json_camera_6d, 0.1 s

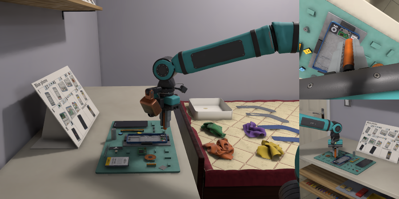R 62 97 1030, 0 96 29, 67 21 -71, 15. Base. Camera 1274, -1 -96 -29
{"arm": {"position": [0.062, 0.097, 1.030], "rotation": [0.740, -0.196, 0.643, 0.672, 0.212, -0.710], "gripper": 0.015}, "base": [0.000, 0.000, 0.000]}

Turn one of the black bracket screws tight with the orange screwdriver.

{"arm": {"position": [0.062, 0.100, 1.030], "rotation": [0.990, -0.048, 0.135, 0.143, 0.286, -0.947], "gripper": 0.000}, "base": [0.000, 0.000, 0.000]}
